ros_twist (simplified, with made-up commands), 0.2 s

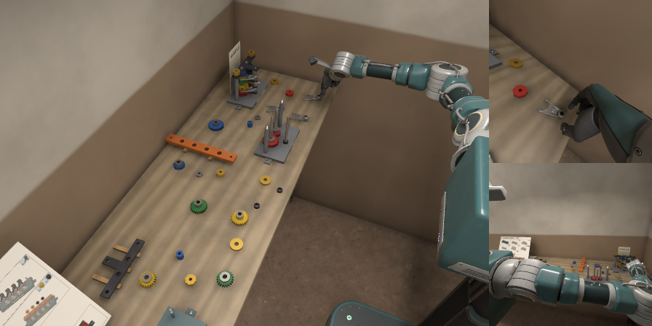R 498 -661 59, 18 3 -98, 17 -98 0, 18, tips 15 24 124, 15 71 125, 7 44 74, -10 41 66, -22 39 60. Base. Camera 320 546 924, 27 -62 -74, -92 -39 0

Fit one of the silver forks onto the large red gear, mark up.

twist: {linear: {x: 0.039, y: -0.033, z: -0.078}, angular: {x: 0.02, y: -0.03, z: -0.20}}
gripper: {position: 0.019}
thumb: {thumb_x: 0.000, thumb_y: 0.000, thumb_z: 0.000}
index: {index_x: 0.000, index_y: 0.000, index_z: 0.000}
middle: {middle_x: 0.000, middle_y: 0.000, middle_z: 0.000}
ring: {ring_x: 0.000, ring_y: 0.000, ring_z: 0.000}
little: {little_x: 0.000, little_y: 0.000, little_z: 0.000}
cmd_vel: {linear: {x: 0.000, y: 0.000}, angular: {z: 0.00}}
